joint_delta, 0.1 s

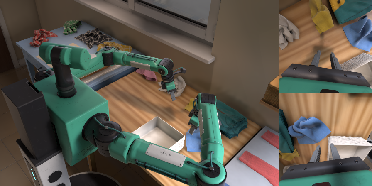R joints 96 74 -91 115 -79 86 -59, 499 -362 145, 2 19 -98, -98 -17 -5, 34. L joints 88 6 -82 83 77 -85 38, 621 -119 140, 21 -17 -96, -62 -79 0, 34. Torso joints 509. Base. Camera -336 -861 1114, 54 57 -62, 73 -69 0

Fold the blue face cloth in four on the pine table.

R500520500510508490550500 L506447497429500526455500 T493 B500500500
